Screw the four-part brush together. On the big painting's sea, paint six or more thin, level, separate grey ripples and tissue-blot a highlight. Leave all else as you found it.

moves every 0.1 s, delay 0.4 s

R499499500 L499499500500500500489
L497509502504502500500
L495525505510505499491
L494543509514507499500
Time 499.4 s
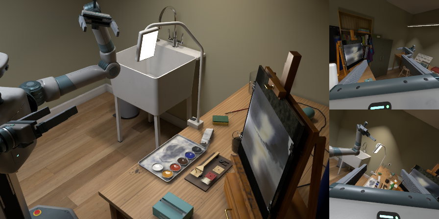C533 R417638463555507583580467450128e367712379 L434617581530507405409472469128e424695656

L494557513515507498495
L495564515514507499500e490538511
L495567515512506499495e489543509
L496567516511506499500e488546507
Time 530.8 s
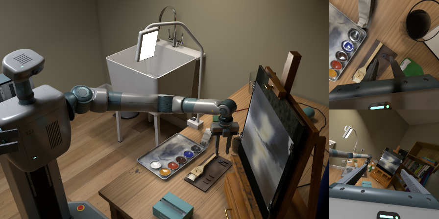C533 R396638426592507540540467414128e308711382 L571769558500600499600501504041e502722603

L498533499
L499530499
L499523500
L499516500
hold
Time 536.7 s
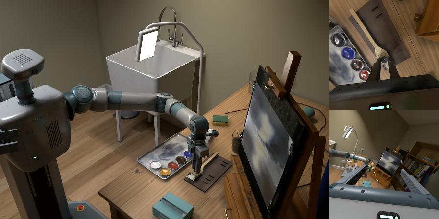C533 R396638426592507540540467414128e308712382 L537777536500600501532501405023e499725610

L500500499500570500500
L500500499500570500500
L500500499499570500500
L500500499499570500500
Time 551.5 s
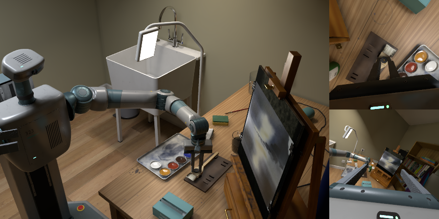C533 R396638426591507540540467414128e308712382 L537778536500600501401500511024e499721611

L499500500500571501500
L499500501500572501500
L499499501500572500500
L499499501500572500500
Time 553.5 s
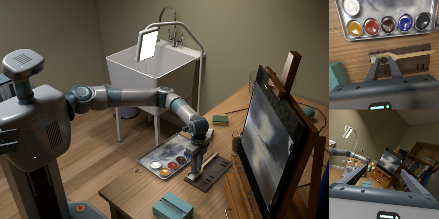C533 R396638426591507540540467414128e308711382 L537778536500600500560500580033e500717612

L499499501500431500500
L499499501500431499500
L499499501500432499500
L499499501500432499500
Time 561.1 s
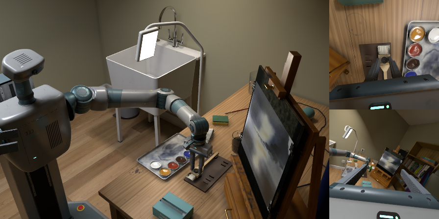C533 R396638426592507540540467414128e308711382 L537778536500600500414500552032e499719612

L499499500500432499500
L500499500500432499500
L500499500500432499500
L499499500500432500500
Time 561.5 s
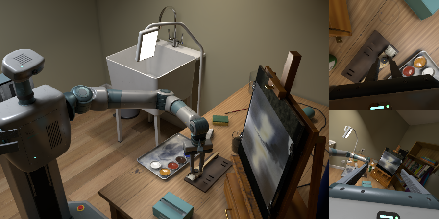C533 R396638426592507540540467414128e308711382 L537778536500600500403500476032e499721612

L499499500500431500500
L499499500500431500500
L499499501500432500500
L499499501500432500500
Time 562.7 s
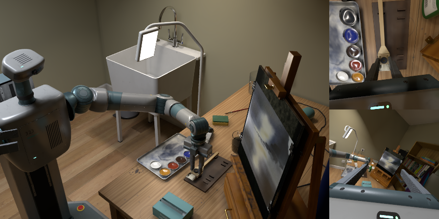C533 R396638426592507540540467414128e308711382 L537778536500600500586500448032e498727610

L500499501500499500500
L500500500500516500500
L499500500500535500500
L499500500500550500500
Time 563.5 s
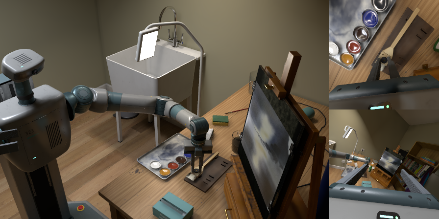C533 R396638426592507540540467414128e308711382 L537778536500600500600500491024e498729609

L500500501500565500500
L500500500500565500500
L500500500500565500500
L500500500500564500500
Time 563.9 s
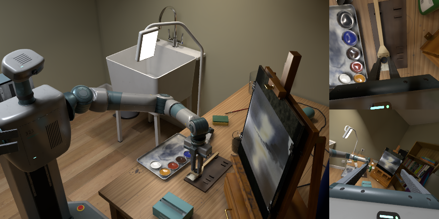C533 R396638426592507540540467414128e308712382 L537778536500600500569500428024e498727610

L500500500500564500500
L500500501500561500500
L500500500500544500500
L500500500500524500500
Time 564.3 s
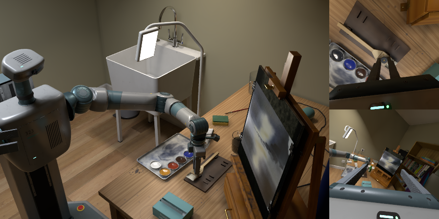C533 R396638426592507540540467414128e308712382 L537778536500600500501500400024e498725611

L500500500500509500500
hold
hold
hold
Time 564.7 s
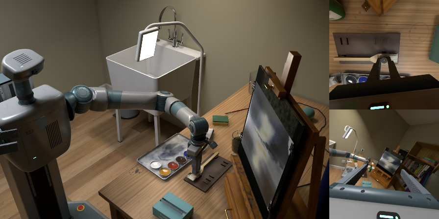C533 R396638426592507540540467414128e308712382 L537778536500600500442500418024e499723611

L499500500500508500500
L499501500500517500500
L499501500500529500500
L499501500500537500500
L499501500500541500500
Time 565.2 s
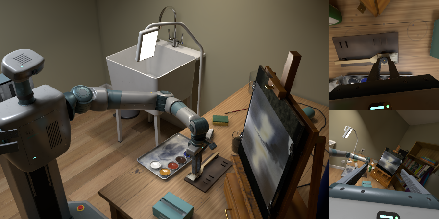C533 R396638426592507540540467414128e308712382 L537778536500600501439500421024e499723611

L499501500500542500500
L499501500499540501500
L499501500499538501500
L499501500500535501500
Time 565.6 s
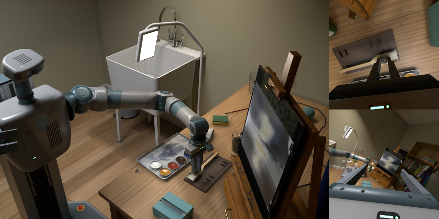C533 R396638426592507540540467414128e308712382 L537778536500600501420501441024e499722611

L499501500500533500500
L499501500500530500500
L499501500500528500500
L499501500500527500500
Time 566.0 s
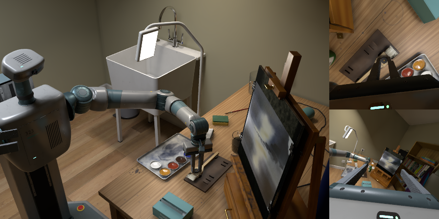C533 R396638426592507540540467414128e308712382 L537778536500600500401500483024e499721611

L499501500500527500500
L499501500500527500500
L499501500500527500500
L499501500500527501500
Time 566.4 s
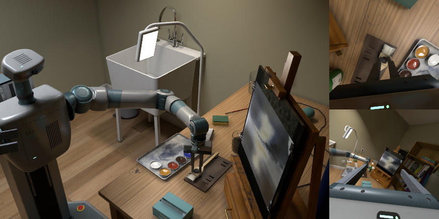C533 R396638426592507540540467414128e308712382 L537778536500600501402500519024e499721611

L499501500500527501500
L499501500500527501500
L499501500499527500500
L499501500499527500500
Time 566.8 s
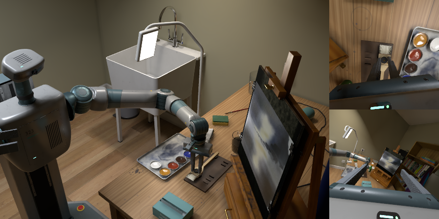C533 R396638426592507540540467414128e308712382 L537778536500600501413500549024e499720612

L499501500499527500500
L499500501500527500500
L499500501500527500500
L500500501500527500500
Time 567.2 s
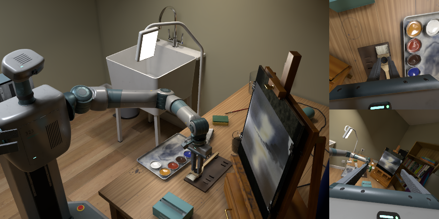C533 R396638426592507540540467414128e308712382 L537778536500600501432499573024e499720611

L499500501500527500500
L499499501500528500500
L499499501500492500500
hold
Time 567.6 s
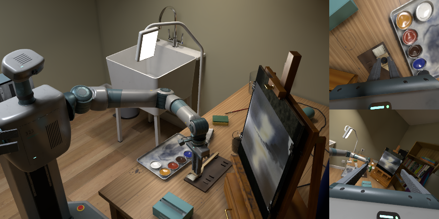C533 R396638426592507540540467414128e308712382 L537778536500600500458500591023e499719612

hold
hold
hold
L499499500500500500516
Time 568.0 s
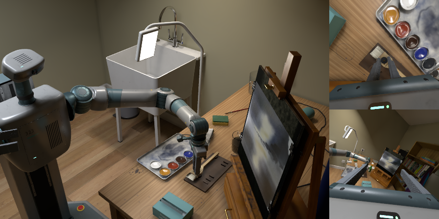C533 R396638426592507540540467414128e308711382 L537779536500600500480500598024e499719612

hold
hold
hold
L500492501499499501500
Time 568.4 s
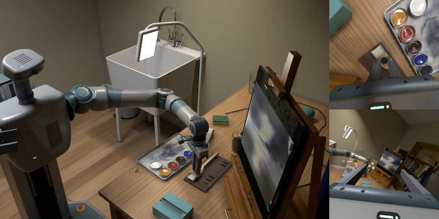C533 R396638426592507540540467414128e308711382 L537778536500600500466500594023e499719612

L500480502498497504500
L502471505496493509500
L505468509493490515500
L510471514490487520500
L514477519488485522500
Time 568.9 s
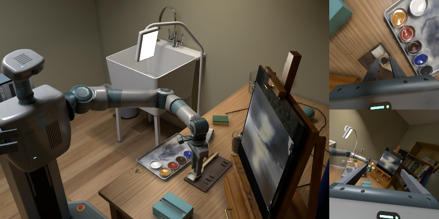C533 R396638426592507540540467414128e308711382 L537778536499600500466500594039e499719612

L518482523487484522500
L521487525486484521500
L522492526485484520500
L521497525485484519500
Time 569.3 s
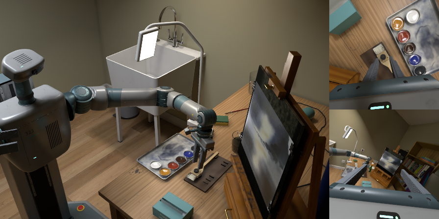C533 R396638426592507540540467414128e308711382 L539769539485599493457500590039e500716612

L519502522484484518500
L515506516484484517500
L510508511486486513500
hold
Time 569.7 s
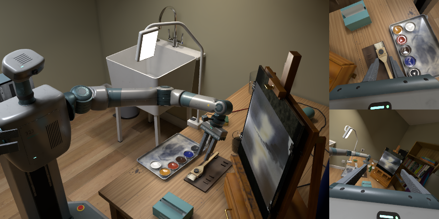C533 R396638426592507540540467414128e308711382 L546764546464589473441500580039e500715612

L501502503497496503500
hold
hold
hold
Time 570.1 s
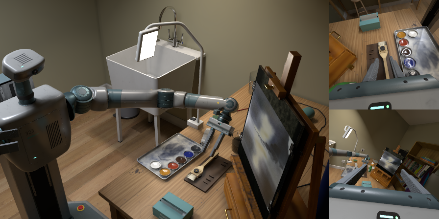C533 R396638426592507540540467414128e308711382 L552766552454574450427500568039e501718609

L496513498
L493527495
L491536493
L491534493
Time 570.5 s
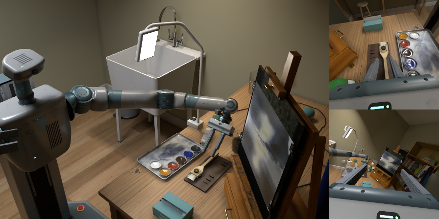C533 R396638426592507540540467414128e308711382 L552766553454571447425500566039e500719609

L493527494
L494519495
hold
hold
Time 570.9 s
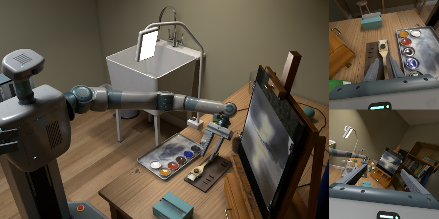C533 R396638426591507540540467414128e308711382 L551773552454571447425500566039e500722609

L499500500
hold
L499499500500500500460
L499499500
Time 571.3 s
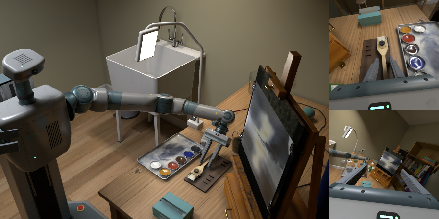C533 R396638426591507540540467414128e308711382 L549781550454571447425500566039e499726609

hold
hold
hold
hold
L501487502
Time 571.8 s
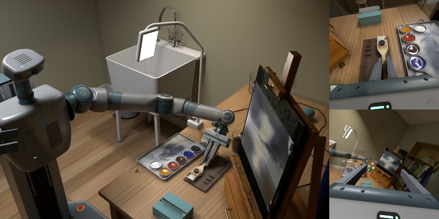C533 R396638426592507540540467414128e308711382 L549782550454571447425500566013e499726609

L503475504501499499500
L507465507505495496500
L509463511510491492500
L511464515515486489500
L512466518518483487500
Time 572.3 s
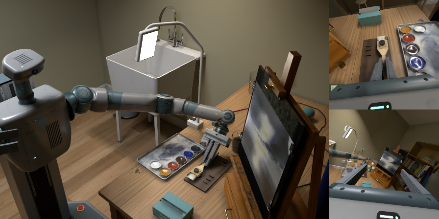C533 R396638426592507540540467414128e308712382 L549780550453571447425500566013e499726609

L511467521520480487500
L510467524521479488500
L507466529521478490500
L503466533522478492500
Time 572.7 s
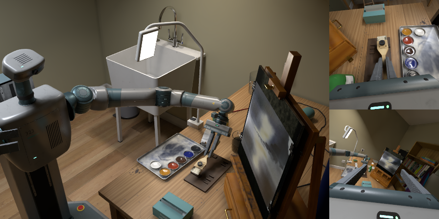C533 R396638426591507540540467415128e308711382 L553769554466581452418499557013e498719617

L498467538521477494500
L492469543521476496500
L484473548520475497500
L476476552519473499500
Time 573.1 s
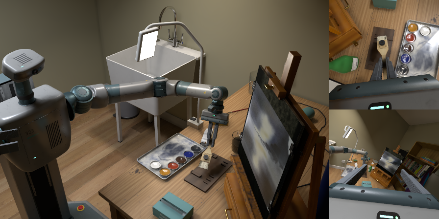C533 R396638426591507540540467414128e308712382 L556758562488594468407500536013e494711628

L466482555516472500500
L458488558513471502500
L451497557509470502500
L448504554505469502500
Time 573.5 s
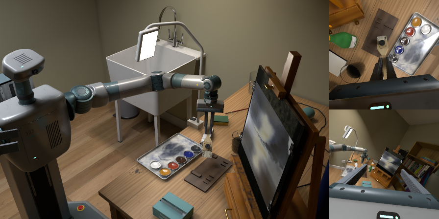C533 R396638426591507540540467414128e308712382 L554748576499599490400500508013e491705634

L451512544500470500500
L459516533496472499500
L473513518495480499500
L486507508
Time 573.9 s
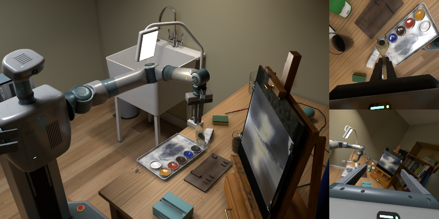C533 R396638426591507540540467415128e308712382 L541745595500600505403501475013e482699646

hold
hold
hold
hold
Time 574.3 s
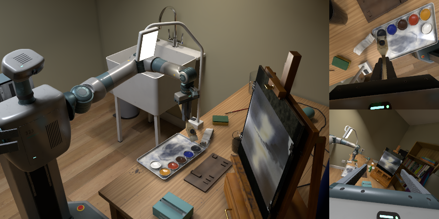C533 R396638426592507540540467415128e308712382 L528750606499600501415500448013e467690661

hold
L501511497500500499500
L503523493
L504530491
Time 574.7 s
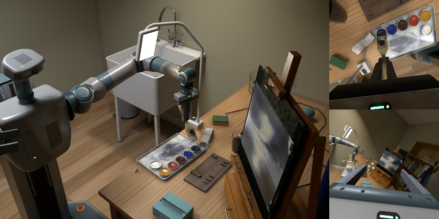C533 R397638426591507540540467414128e308712382 L528751606499600501416500446013e465689662

L503527493
L502520496
L500513499
L499506499
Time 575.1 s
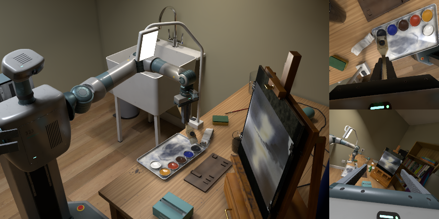C533 R396638426592507540540467415128e308712382 L529755605499600501416500446013e466689662

L499502500
hold
hold
L497489492
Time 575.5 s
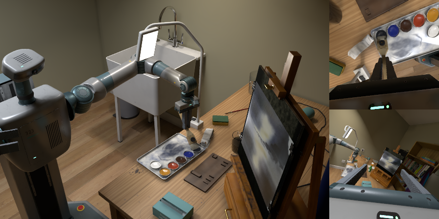C533 R396638426591507540540467415128e308712382 L530762603500600501416500446013e468690661

L494479481500499500500
L490473461498495498500
L486475446496490497500
L484479434495487496500
L484483428494485496500
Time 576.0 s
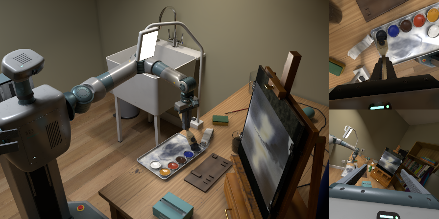C533 R396638426592507540540467414128e308712382 L529762603500600501416500446013e468690661

L486485425494486495500
L486487424494486495500e536521461
L488487424494487495500e538519455
L489486425494487495500
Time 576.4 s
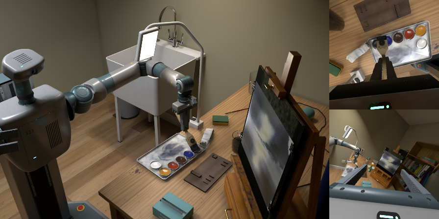C533 R396638426592507540540467414128e308712382 L526754587503600498421501439013e473694657

L491484425495488494500
L492483425495488494500
L494481425495488493500
L496480425495488493500e532506429
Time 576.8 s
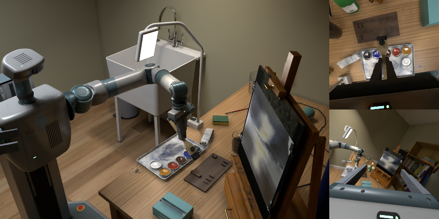C533 R396638426592507540540467414128e308711383 L521750562509599493432501427013e484700645

L498477426495488492500e528494430
L500475427495488492500e524481429
L502472428495487491500e520468432
Re502500500 L505470429495487491500e515464432
